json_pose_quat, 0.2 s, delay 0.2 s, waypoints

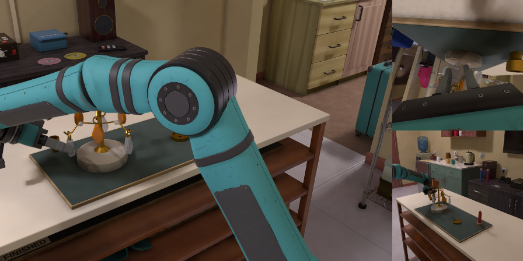R 762 70 76, -38 -75 -54, 91 -19 -37, 29. Camera -57 567 615, 56 -69 -47, -77 -64 3
{"arm": {"position": [0.762, 0.070, 0.076], "rotation": [0.153, 0.625, 0.617, -0.453], "gripper": 0.029}}

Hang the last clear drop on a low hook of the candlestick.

{"arm": {"position": [0.761, 0.069, 0.076], "rotation": [0.153, 0.624, 0.615, -0.458], "gripper": 0.049}}
